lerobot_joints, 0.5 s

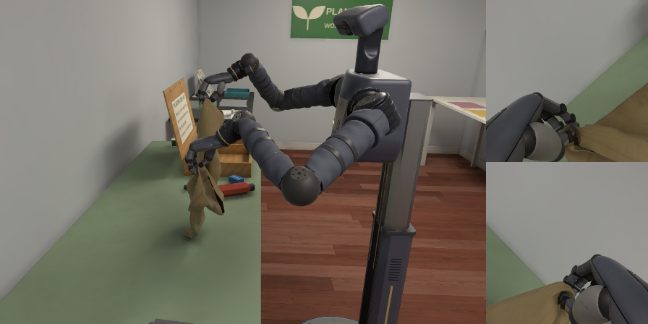R joints 65 45 -39 117 48 -82 37, 584 -178 1307, 34 9 -94, 91 24 35, 0, tips 18 49 119, 22 62 125, 4 60 125, -12 56 122, -28 87 110. L joints 57 41 -58 116 31 -77 53, 582 130 1153, 24 -4 -97, -96 16 -24, 0, tips 19 -52 119, 29 -59 126, 5 -53 124, -12 -51 122, -27 -54 109. Torso joints 859. Base. Camera 414 1288 1588, 2 -94 -33, -100 -3 2
{"right_j1.pos": 65.1, "right_j2.pos": 45.0, "right_j3.pos": -39.4, "right_j4.pos": 116.8, "right_j5.pos": 48.2, "right_j6.pos": -82.4, "right_j7.pos": 37.1, "right_grip.pos": 0, "right_thumb_x.pos": 17.6, "right_thumb_y.pos": 48.8, "right_thumb_z.pos": 118.6, "right_index_x.pos": 21.6, "right_index_y.pos": 62.2, "right_index_z.pos": 125.2, "right_middle_x.pos": 3.8, "right_middle_y.pos": 60.1, "right_middle_z.pos": 125.2, "right_ring_x.pos": -12.5, "right_ring_y.pos": 55.9, "right_ring_z.pos": 121.8, "right_little_x.pos": -27.9, "right_little_y.pos": 87.2, "right_little_z.pos": 109.9, "left_j1.pos": 57.3, "left_j2.pos": 41.2, "left_j3.pos": -57.9, "left_j4.pos": 115.8, "left_j5.pos": 30.6, "left_j6.pos": -76.9, "left_j7.pos": 53.3, "left_grip.pos": 0, "left_thumb_x.pos": 19.4, "left_thumb_y.pos": -52.2, "left_thumb_z.pos": 118.7, "left_index_x.pos": 29.0, "left_index_y.pos": -58.9, "left_index_z.pos": 125.7, "left_middle_x.pos": 4.9, "left_middle_y.pos": -53.4, "left_middle_z.pos": 123.9, "left_ring_x.pos": -12.0, "left_ring_y.pos": -51.0, "left_ring_z.pos": 121.9, "left_little_x.pos": -27.2, "left_little_y.pos": -53.5, "left_little_z.pos": 109.4, "t1.pos": 858.7, "forward.pos": 0.0, "left.pos": 0.0, "turn_left.pos": 0.0}

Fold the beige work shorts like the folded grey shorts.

{"right_j1.pos": 68.2, "right_j2.pos": 43.4, "right_j3.pos": -39.0, "right_j4.pos": 119.8, "right_j5.pos": 48.9, "right_j6.pos": -87.2, "right_j7.pos": 40.1, "right_grip.pos": 0, "right_thumb_x.pos": 19.2, "right_thumb_y.pos": 66.5, "right_thumb_z.pos": 108.8, "right_index_x.pos": 19.6, "right_index_y.pos": 43.9, "right_index_z.pos": 117.6, "right_middle_x.pos": 4.2, "right_middle_y.pos": 49.6, "right_middle_z.pos": 120.3, "right_ring_x.pos": -12.6, "right_ring_y.pos": 56.1, "right_ring_z.pos": 121.7, "right_little_x.pos": -27.5, "right_little_y.pos": 87.4, "right_little_z.pos": 109.9, "left_j1.pos": 62.1, "left_j2.pos": 48.7, "left_j3.pos": -50.3, "left_j4.pos": 121.7, "left_j5.pos": 41.3, "left_j6.pos": -79.4, "left_j7.pos": 49.1, "left_grip.pos": 0, "left_thumb_x.pos": 19.7, "left_thumb_y.pos": -71.3, "left_thumb_z.pos": 107.0, "left_index_x.pos": 20.2, "left_index_y.pos": -38.4, "left_index_z.pos": 116.7, "left_middle_x.pos": 4.6, "left_middle_y.pos": -46.9, "left_middle_z.pos": 120.6, "left_ring_x.pos": -12.0, "left_ring_y.pos": -50.9, "left_ring_z.pos": 122.0, "left_little_x.pos": -27.1, "left_little_y.pos": -53.5, "left_little_z.pos": 109.4, "t1.pos": 858.7, "forward.pos": 0.0, "left.pos": 0.0, "turn_left.pos": 0.0}
